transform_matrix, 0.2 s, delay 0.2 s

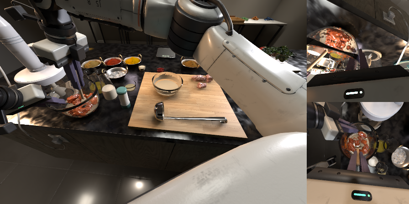R 547 118 161, 16 25 -96, 84 -55 0, 10. L 592 246 63, 61 -16 -78, -2 97 -22, 11. Base. Head -22 47. Camera 144 -30 403, 63 -26 -73, -38 -93 0
right matrix: 0.523 0.837 0.161 0.547 0.801 -0.547 0.245 0.118 0.293 0.000 -0.956 0.161; gripper: 0.010
left matrix: -0.793 -0.020 0.609 0.592 -0.151 0.975 -0.164 0.246 -0.590 -0.222 -0.776 0.063; gripper: 0.011
base: 0.000 0.000 0.000
head: -0.384 0.821

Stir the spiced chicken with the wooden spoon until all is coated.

right matrix: 0.522 0.837 0.161 0.551 0.800 -0.547 0.247 0.124 0.295 0.000 -0.956 0.138
left matrix: -0.799 -0.017 0.601 0.589 -0.154 0.972 -0.177 0.244 -0.581 -0.233 -0.780 0.059; gripper: 0.000
